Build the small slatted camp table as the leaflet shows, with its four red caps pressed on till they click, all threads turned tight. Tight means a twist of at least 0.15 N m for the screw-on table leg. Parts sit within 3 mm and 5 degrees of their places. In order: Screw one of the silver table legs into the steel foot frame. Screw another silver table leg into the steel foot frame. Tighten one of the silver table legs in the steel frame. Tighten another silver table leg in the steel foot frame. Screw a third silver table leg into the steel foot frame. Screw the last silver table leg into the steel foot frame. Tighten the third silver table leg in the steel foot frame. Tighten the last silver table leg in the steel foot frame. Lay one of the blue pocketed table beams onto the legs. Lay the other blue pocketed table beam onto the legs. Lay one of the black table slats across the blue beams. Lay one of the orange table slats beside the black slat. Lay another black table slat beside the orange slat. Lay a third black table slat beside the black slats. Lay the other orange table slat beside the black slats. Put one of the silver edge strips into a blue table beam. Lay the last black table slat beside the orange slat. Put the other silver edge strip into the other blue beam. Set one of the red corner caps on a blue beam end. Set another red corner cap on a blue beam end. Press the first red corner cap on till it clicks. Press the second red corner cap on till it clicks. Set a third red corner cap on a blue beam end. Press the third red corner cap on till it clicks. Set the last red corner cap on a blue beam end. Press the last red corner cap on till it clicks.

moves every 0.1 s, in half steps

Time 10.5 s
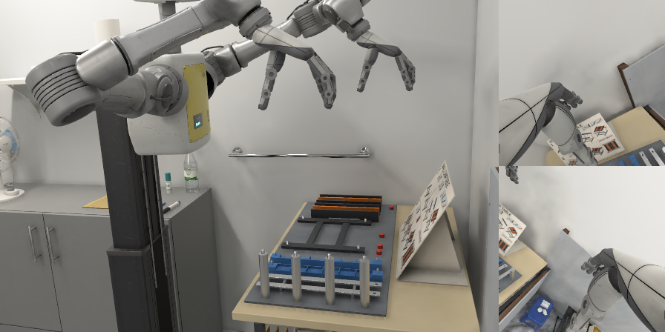C513 R523530490500600500598500481104t509490633i525612635m507613635r489613631e420516475 L589534583500600500402500519104t509510633i525388635m506387635r489387631e553484676

L494500501499500502500
L485504499493500506500
L474512494487502514500e505512505
L462522487480502521500e509522510
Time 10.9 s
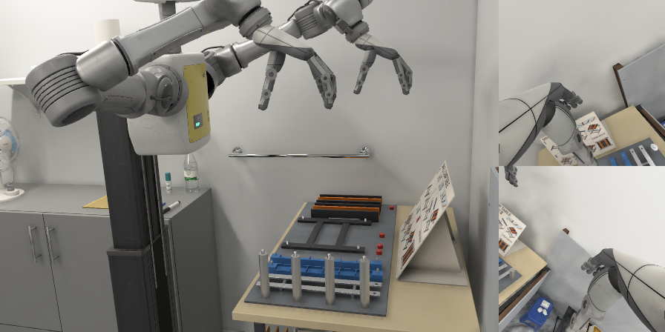C513 R523530490500600500598500481104t509490633i525612635m507613635r489613631e420516475 L585536581493600494402494520104t509510633i525388635m506387635r489387631e554485677

L450526479475502531500e512530514
L436526472467500541500e515540521
L425520469459496551500e517546527
L416508469453492559500e517554535
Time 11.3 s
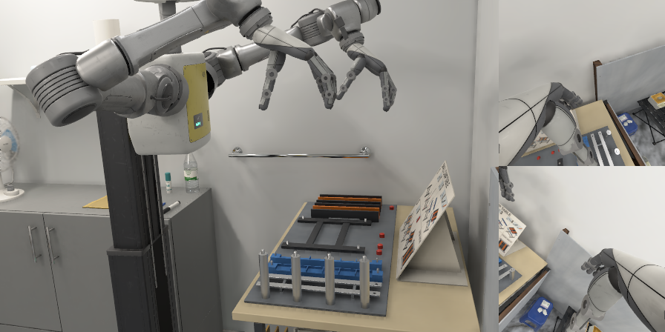C513 R523530490500600500598500481104t509490633i525612635m507613635r489613631e420516475 L571540574464588470407470523104t509510633i525388635m506387635r489387631e556491682

L412490470449488568500e516562541
L413472474447482577500e515566544
L425450479445476587500e512572551
L446430489443468596500e509580553
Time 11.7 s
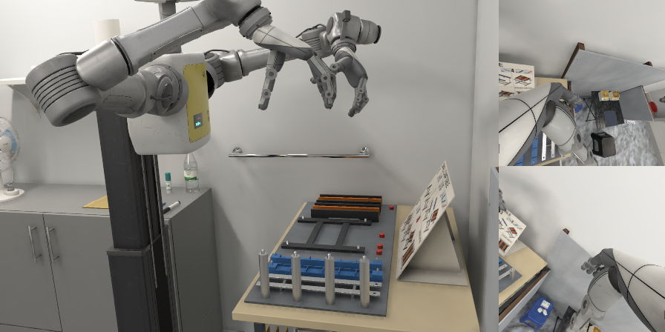C513 R523529490500600500598500481104t509490633i525612635m507613635r489613631e420516475 L555534567436549441427438528104t509510633i525388635m506387635r489387631e559503691

L477416499445462604500e504584559
L512412514449456613500e499584562
Re500494500 L550416529453450621500e493588565
L588436547459446627500e487588567
